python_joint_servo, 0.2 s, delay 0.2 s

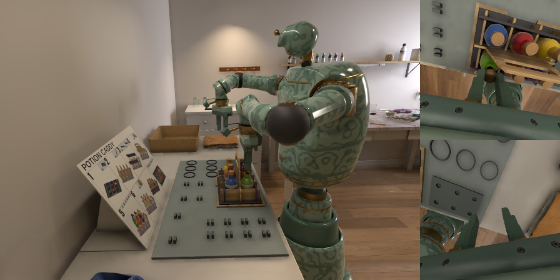R joints 106 53 -98 125 126 -104 70, 398 -211 183, -1 0 -100, 57 -82 -1, 42. L joints 95 50 -93 139 118 -106 122, 331 175 148, 0 0 -100, 0 -100 0, 20. Torso joints 306. Base. Camera 470 970 496, -1 -95 -30, -100 1 -3
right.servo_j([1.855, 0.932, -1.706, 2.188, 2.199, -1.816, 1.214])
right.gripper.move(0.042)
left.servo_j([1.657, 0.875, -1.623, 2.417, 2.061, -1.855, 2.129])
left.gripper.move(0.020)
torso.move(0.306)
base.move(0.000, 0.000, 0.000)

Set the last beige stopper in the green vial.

right.servo_j([1.855, 0.932, -1.706, 2.188, 2.200, -1.817, 1.215])
left.servo_j([1.618, 0.871, -1.640, 2.412, 2.000, -1.846, 2.126])
left.gripper.move(0.000)
